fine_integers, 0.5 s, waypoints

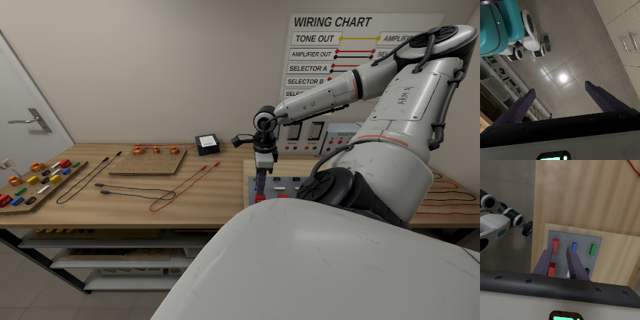R 229 -491 942, 1 -1 -100, 42 -91 1, 34. L 270 331 1143, 0 0 -100, 0 100 0, 128. Base. Head -64 35. Camera 108 -79 1357, 36 -74 -57, -90 -44 0
22850,-49138,94169,30565,6790,99,3407,27010,33086,114256,5,-31412,-6,12800,0,0,0,-11205,6073

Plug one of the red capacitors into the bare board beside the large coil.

21410,-48258,92966,30624,6808,49,3407,27039,33062,114261,4,-31417,-1,12800,27,0,1,-11195,6074
